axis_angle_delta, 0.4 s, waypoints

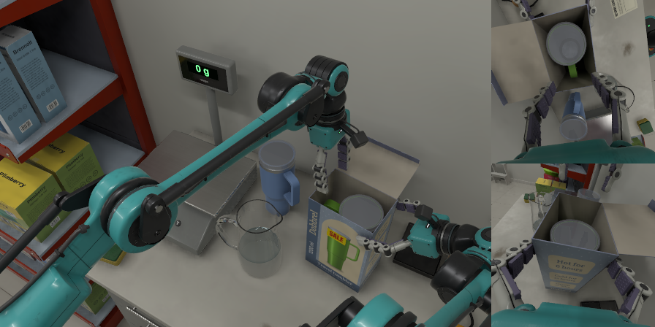R 745 -171 235, 13 90 -42, 99 -14 0, 115. L 760 -63 322, -2 -15 -99, -99 14 0, 74. Camera 134 -275 1073, 55 40 -73, 52 -85 -7

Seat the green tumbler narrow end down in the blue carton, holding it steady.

right position: -0.7 -4.9 2.3; rotation: -0.99 -0.04 0.13 0.4; gripper: 10.9
left position: -3.8 5.8 8.3; rotation: 0.59 0.81 -0.06 0.1; gripper: 11.6
